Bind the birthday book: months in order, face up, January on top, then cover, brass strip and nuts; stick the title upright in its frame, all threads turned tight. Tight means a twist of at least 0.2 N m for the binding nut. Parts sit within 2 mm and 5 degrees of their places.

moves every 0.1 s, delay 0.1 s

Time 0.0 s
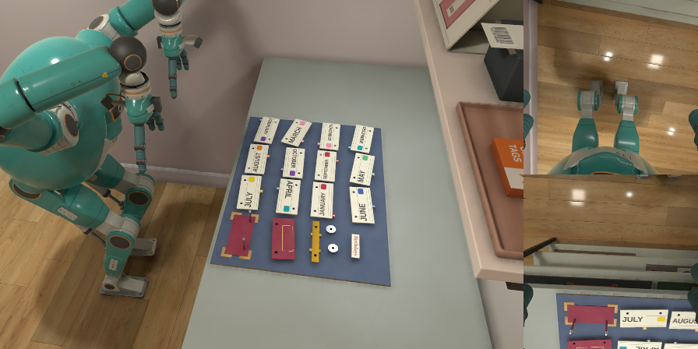C545 R433674445501600500506500600126t500425646i512574647m488574647e366633415 L438686530500600499494499400126t500575645i512426647m488426647e441640604

hold
B501499500
B503496499
B505493497
B507489496
B510485494
B513482493
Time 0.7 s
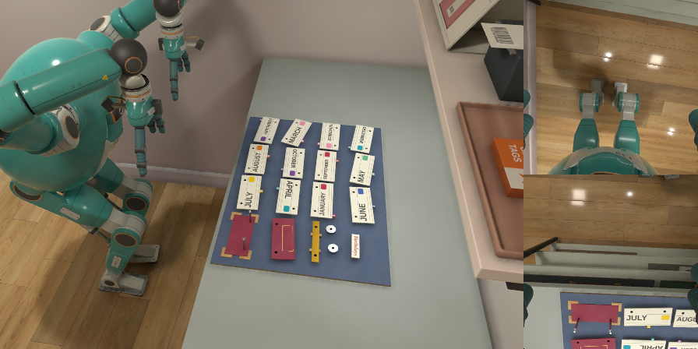C545 R434674441501600500506500600126t500425646i512574647m488574647e367633412 L439686527500600499494499400126t500575645i512426647m488426647e443640601

B515479492
B517476491
B519473490
B521471489
B522468489
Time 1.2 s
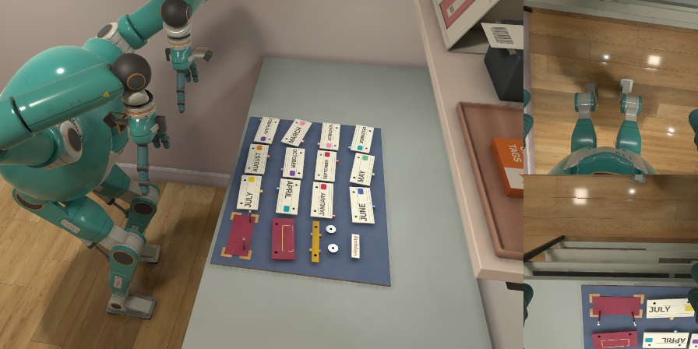C545 R439674426501600500510500600126t500425646i512574647m488574647e371633399 L447686511500600499491499400126t500575645i512426647m488426647e453640585

B523466488
B525464487
B526463486
B526462486
B526462486
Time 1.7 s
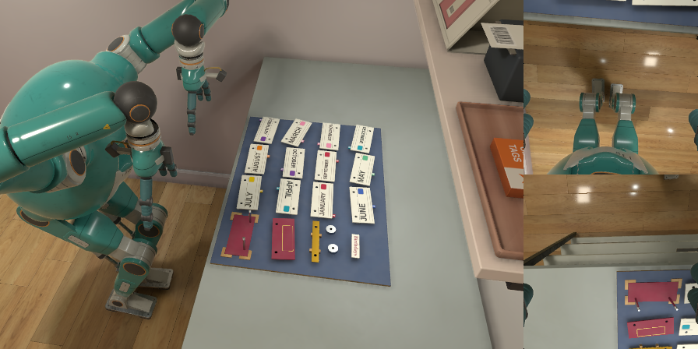C545 R444674404501600500514500599126t500425646i512574647m488574647e376633378 L456686489500600499486499401126t500575645i512426647m488426647e467640560

B527462485
B527461485
B527462486
B526462486
B525463486
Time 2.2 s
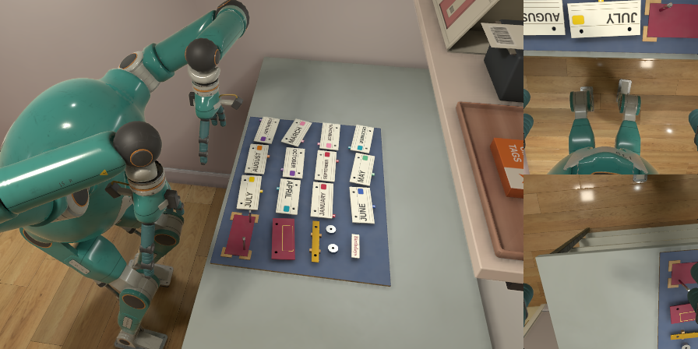C545 R451674374501600500520500598126t500425646i512574647m488574647e381633354 L468686458500600499480499402126t500575645i512426647m488426647e481640531

B524465487
B524467488
B523468488
B520471489
B518474490
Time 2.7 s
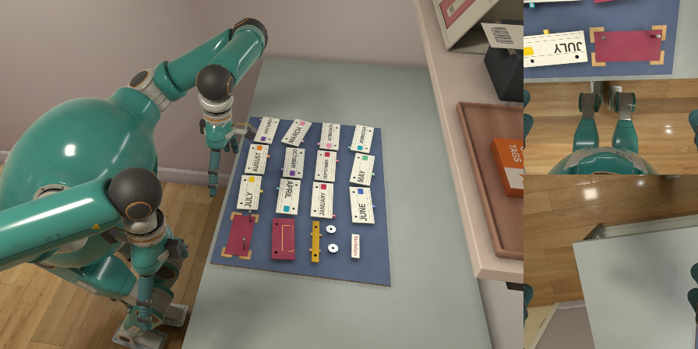C545 R454674351501600500524500597126t500425646i512574647m488574647e384633333 L475686435500600499476500403126t500575645i512426647m488426647e493640504

B517476491
B515479493
B513482494
B510486495
B507489495
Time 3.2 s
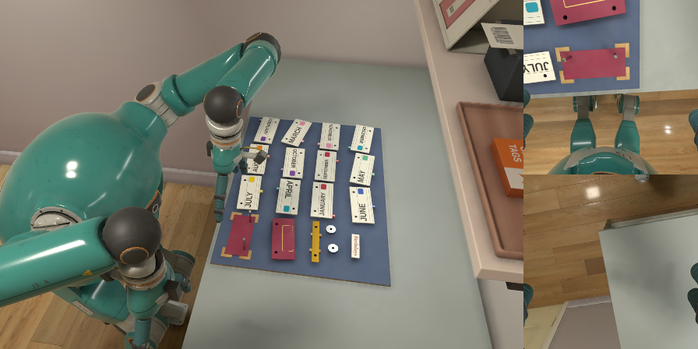C545 R457674332501600500528499596126t500425646i512574647m488574647e385633318 L481686415500600500472500404126t500575645i512426647m488426647e500640487

B505493497
B503496499
hold
hold
hold
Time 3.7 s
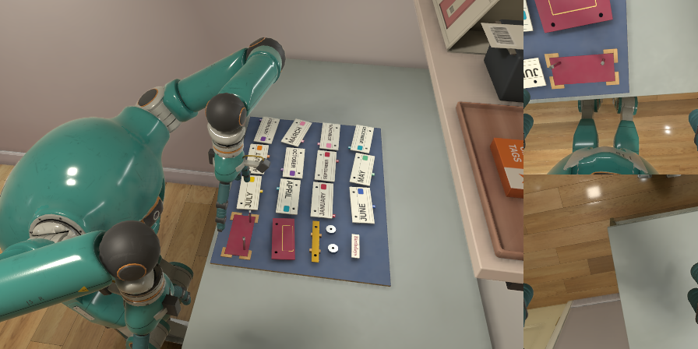C545 R457674328501600500529500596126t500425646i512574647m488574647e385633314 L482686410500600500472500404126t500575645i512426647m488426647e501640482

hold
hold
L505501506500498500500t500495500i500505500m500505500
L512503514500495500500t500488500i500512500m500512500
L523506526500491500500t500488500i500512500m500512500
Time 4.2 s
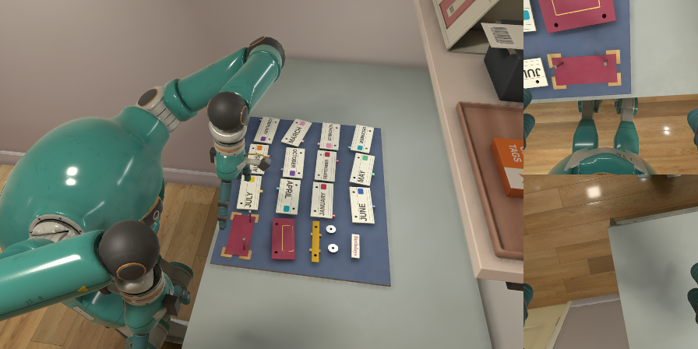C545 R457674328501600500529500596126t500425646i512574647m488574647e385633315 L483686412500600499474499404126t500572646i512429647m488429647e502640483

L532508536500488500500t500490500i500511500m500511500
L537508543500484500500t500493500i500511500m500511500
L539509545500482500500t500495500i500511500m500511500e495510547
L540509546500481500500t500495500i500511500m500511500
L540509546501480500500t500494500i500511500m500511500
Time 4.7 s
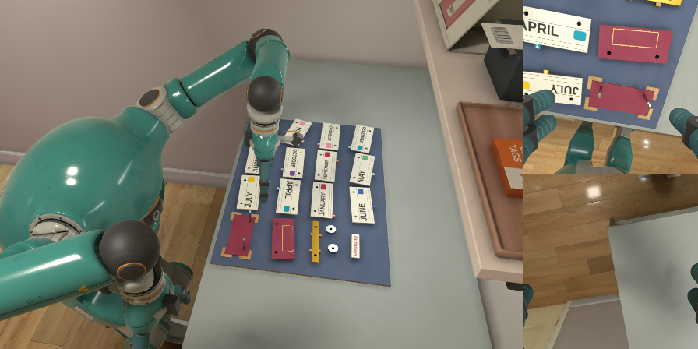C545 R457674328501600500528500596126t500425646i512574647m488574647e385633314 L502691433500600499501499400093t500558646i512448647m488448647e502646504

L540510546501480500500t500492500i500504500m500504500
L540510545500481500500t500492500i500504500m500504500
L540509546500481500500t500491500i500503500m500503500e488509529
L540509546501480500500t500501500e488506524
L540509545501480499500t500492499i500510499m500510499
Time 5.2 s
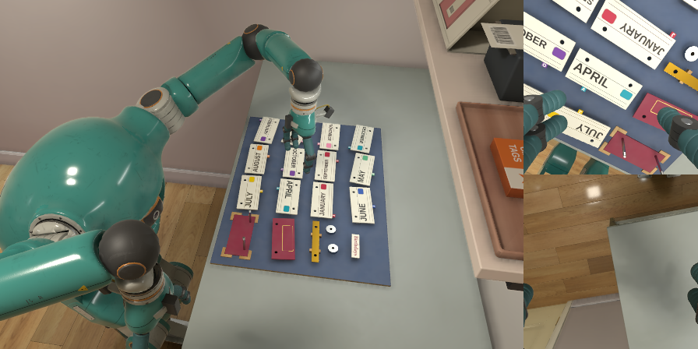C545 R457674328501600500528500596126t500425646i512574647m488574647e385633314 L525696458499600499538499407074t500547646i512456647m488456647e497653524

L540510545500480499500t500498500i500501500m500501500
L540509545500481500500t500496500
L540510546501480500500
L539510545501480500500
L539511545500481499500
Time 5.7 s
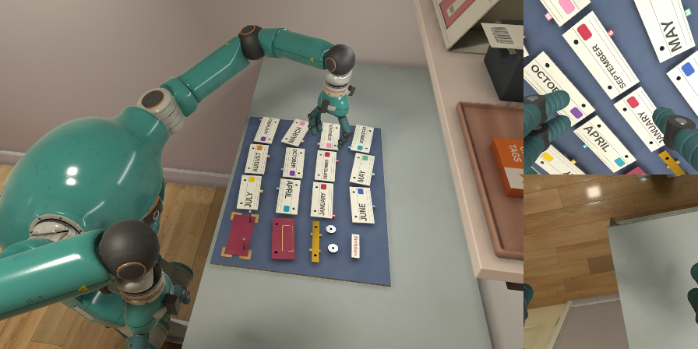C545 R457674328501600500528500596126t500425646i512574647m488574647e385633314 L547701482499600500569500428069t500544646i512458647m488458647e494657532

L539513544500481499500e504504497
L540515544500480500500
L539517543501481500500
L537522541501483499500
L533528535500487499500
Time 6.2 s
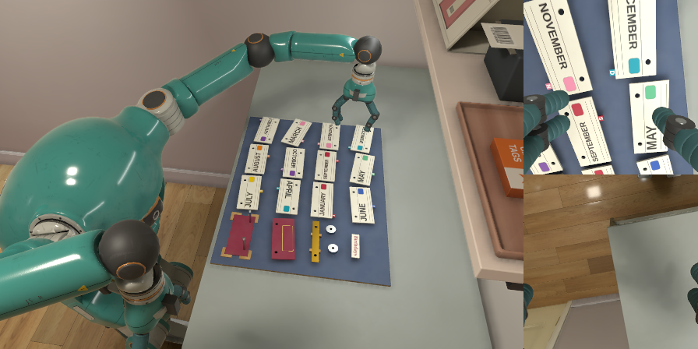C545 R457674328501600500529500596126t500425646i512574647m488574647e385633315 L569709507499600500591501458069t500544646i512458647m488458647e498661529

L528533529500490499500
L518529518501494499500
L509520507
L503510501
hold
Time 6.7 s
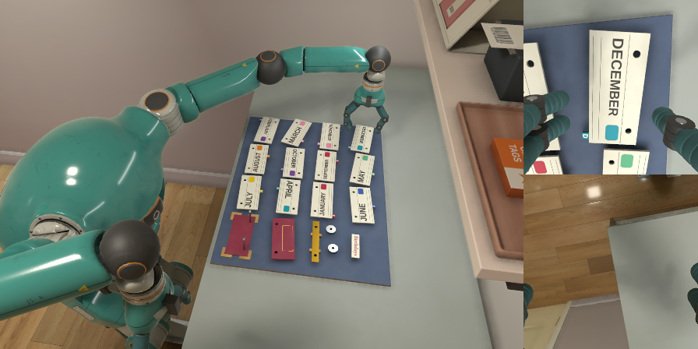C545 R457674328501600500528500596126t500425646i512574647m488574647e385633315 L579723518500600500595500470069t500544646i512458647m488458647e505670520

hold
L500500499
hold
L500501500t500496500i500504500m500504500
L501504500i500505500m500505500
L501508500t500496500
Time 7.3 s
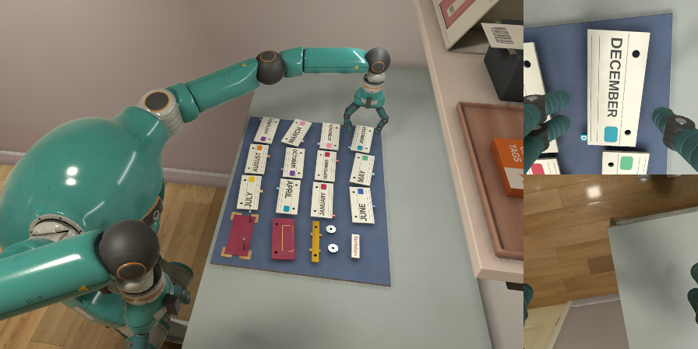C545 R457674328501600500528500596126t500425646i512574647m488574647e385633315 L579723518500600500595500469068t500543646i512458647m488458647e505670520

L501512500t500495500i500505500m500505500
L502514500500500499500t500495500i500505500m500505500
L501511500t500495500i500505500m500505500
L500508500t500494500i500505500m500505500
L500505500t500494500i500506500m500506500
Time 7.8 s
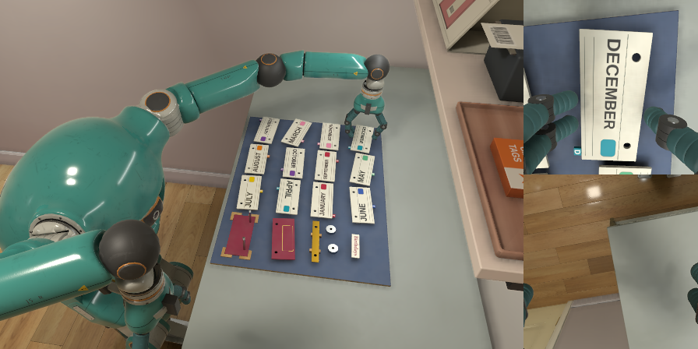C545 R457674328501600500529500596126t500425646i512574647m488574647e385633315 L580729518501600500595499469053t500536646i512466647m488466647e505672521

L500503500t500494500i500506500m500506500
L500501500t500494500i500506500m500506500
Lt500494500i500506500m500506500
Lt500493499i500506499m500506499
Lt500498499i500502499m500502499
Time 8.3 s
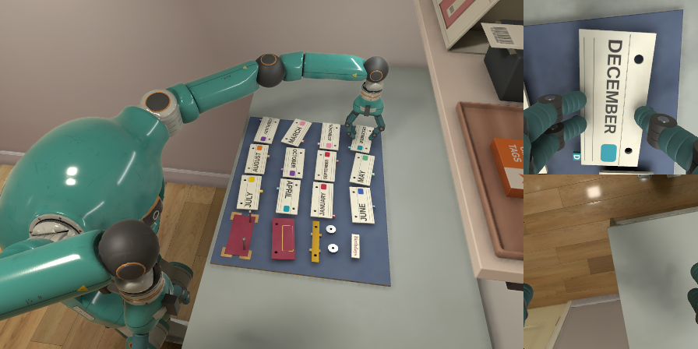C545 R457674328501600500528500596126t500425646i512574647m488574647e385633315 L580730518501600500595499469038t500528646i512473647m488473647e505673521

Lt500492498i500505499m500505499
L500500500t500487496i500509498m500509498
L500494499t500484495i500512497m500512497
L498485498
L490473491500499500500
L481467482
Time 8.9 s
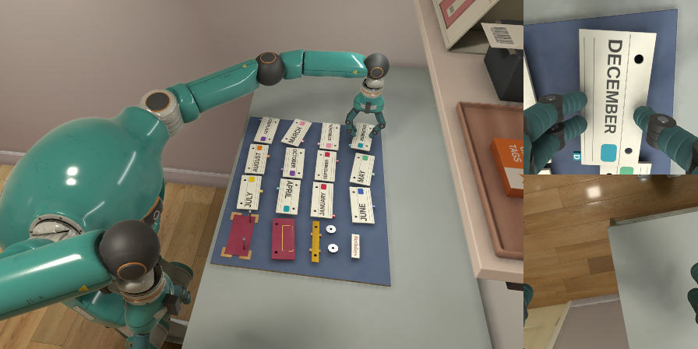C545 R457674328501600500528500596126t500425646i512574647m488574647e385633315 L579726517501600500595499469038t500528646i512473647m488473647e504672521

L471472473
L465483467500499500500
L461491463500498501500e481488521
L458496461500498501500e484489516
L457499459499498501500
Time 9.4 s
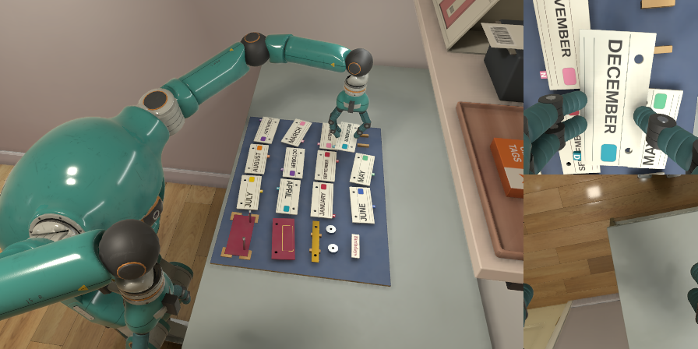C545 R457674328501600500528500596126t500425646i512574647m488574647e385633315 L563716503501600501596499471038t500528646i512473647m488473647e495663533

L457501459499498501500
L458500459499498501500
L457500459500498501500
L457500458500498500500
L457500458499498500500
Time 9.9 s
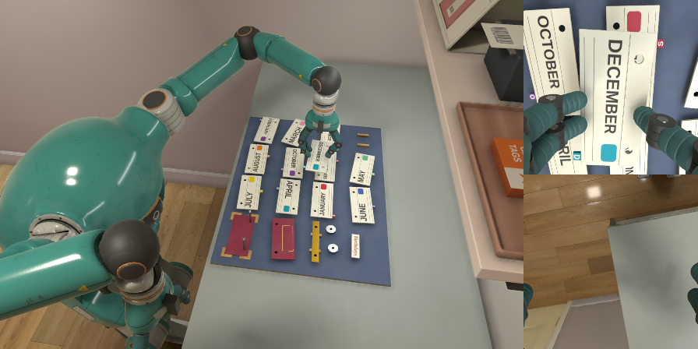C545 R457674328501600500528500596126t500425646i512574647m488574647e385633315 L537715479501600500597499475038t500528646i512473647m488473647e490661538

L457501459499498501500e507494489
L457500459500498501500e509491486
L458500459500498501500
L458500459500498501500
L458500459499498500500
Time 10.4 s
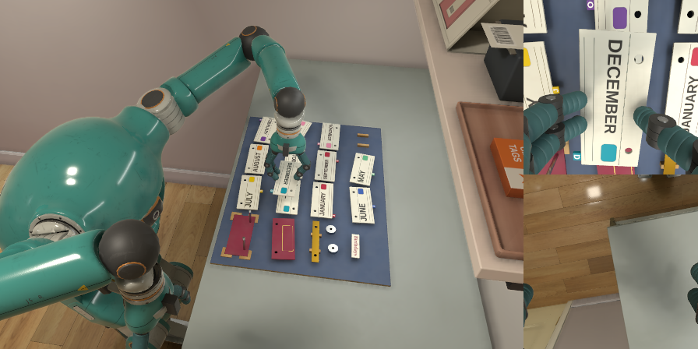C545 R457674328501600500529500596126t500425646i512574647m488574647e385633315 L513716457501600500598499479038t500528646i512473647m488473647e495657531

L457500459499498500500
L457500459500498501500e516488461
L457500459500498501500e514486455
L459501461e512488454
L462503464499499500500
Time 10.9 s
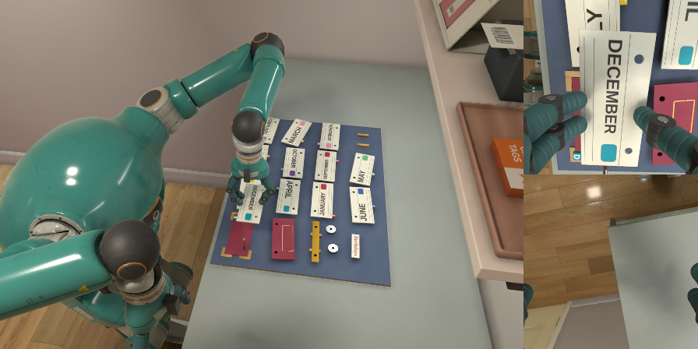C545 R457674328501600500529500596126t500425646i512574647m488574647e385633315 L491715437501600500598499482038t500528646i512473647m488473647e503652511

L472505473499499500500
L484507484
L493505493
hold
hold
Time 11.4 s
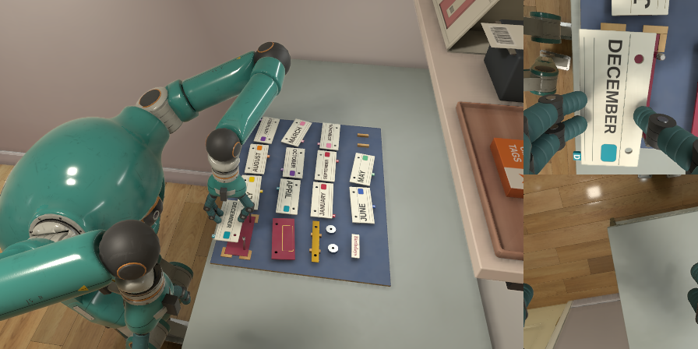C545 R457674328501600500529500596126t500425646i512574647m488574647e385633315 L478718425501600499599499483038t500528646i512473647m488473647e506650494

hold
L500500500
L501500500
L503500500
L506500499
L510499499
